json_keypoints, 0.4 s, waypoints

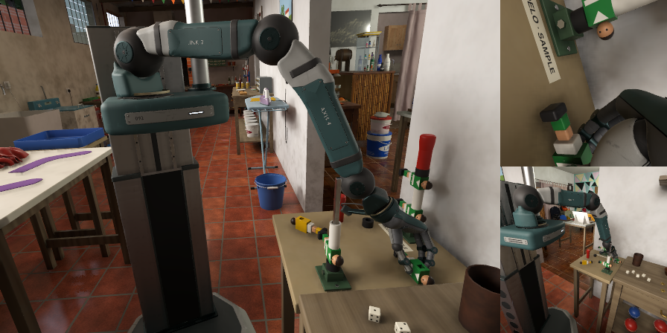R 496 505 25, 47 -6 -88, 14 99 1, 20, tips 15 25 125, 21 62 126, 4 59 126. Base. Camera 856 -30 467, -88 34 -33, 37 93 -4
{"arm": {"points": [439.7, 512.2, 130.8, 493.1, 485.2, 24.9, 498.7, 525.1, 25.2], "thumb": [14.8, 25.3, 124.7], "index": [20.7, 62.3, 125.7], "middle": [4.3, 58.9, 126.2]}, "base": [0.0, 0.0, 0.000]}

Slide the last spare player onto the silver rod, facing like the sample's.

{"arm": {"points": [439.8, 512.1, 133.7, 494.5, 494.3, 27.8, 497.5, 516.1, 28.0], "thumb": [16.0, 45.6, 118.7], "index": [20.7, 49.8, 121.6], "middle": [4.2, 54.3, 122.8]}}
